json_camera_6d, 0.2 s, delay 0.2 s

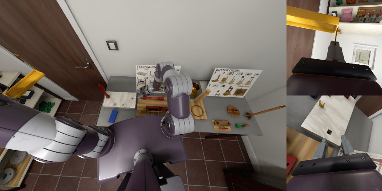R -55 -11 926, -73 27 63, -42 -90 -9, 44. L -691 -16 443, -77 -4 64, -39 82 -42, 3. Base. Camera 922, 0 -46 -89
{"right": {"position": [-0.055, -0.011, 0.926], "rotation": [-0.545, 0.330, -0.771, -0.419, -0.904, -0.091], "gripper": 0.044}, "left": {"position": [-0.691, -0.016, 0.443], "rotation": [0.507, 0.571, 0.646, -0.388, 0.820, -0.420], "gripper": 0.003}, "base": [0.000, 0.000, 0.000]}

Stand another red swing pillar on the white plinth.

{"right": {"position": [-0.025, -0.012, 0.925], "rotation": [-0.650, 0.041, -0.759, -0.237, -0.960, 0.151], "gripper": 0.044}, "left": {"position": [-0.691, -0.017, 0.443], "rotation": [0.508, 0.568, 0.647, -0.387, 0.822, -0.418], "gripper": 0.000}, "base": [0.000, 0.000, 0.000]}
